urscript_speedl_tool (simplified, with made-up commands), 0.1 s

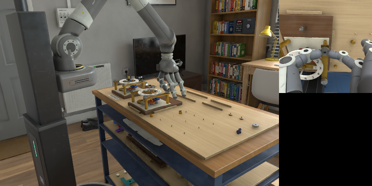R 136 350 1148, 0 100 1, 49 1 -87, 16, tips 0 -22 159, 30 101 173, 0 17 160, -30 105 172. Base. Camera 461, -1 30 95, 100 5 0

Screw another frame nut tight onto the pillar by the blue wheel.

speedl(in_tool([-0.011, -0.005, 0.000, -0.01, -0.03, 2.23]), a=5)
rq_move(253)
set_thumb([0.000, 0.011, -0.010])
set_index([0.000, -0.018, 0.010])
set_middle([0.000, -0.020, -0.010])
set_ring([0.000, -0.026, 0.013])
set_base([0.000, 0.000, 0.00])
